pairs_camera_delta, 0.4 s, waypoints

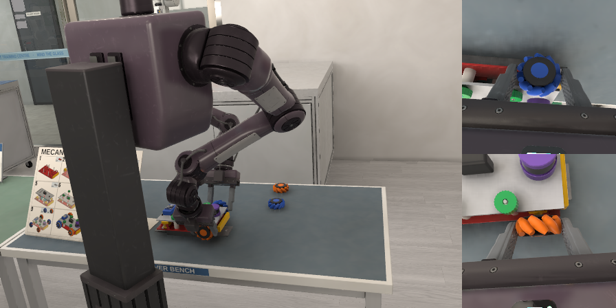R -81 230 1333, 23 61 76, 95 1 -30, 58. L -36 174 1472, -7 98 -21, 95 1 -30, 58. Base. Camera 1482, -9 -94 -32

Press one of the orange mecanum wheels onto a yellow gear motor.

R: position x=-1 y=+1 z=-3 rotation rx=+2.3 ry=+0.4 rz=-0.6 grip=-10 | L: position x=+2 y=+0 z=+6 rotation rx=-2.4 ry=+0.4 rz=+1.0 grip=-10 | base forward=+0 left=+0 turn_left=+0.0
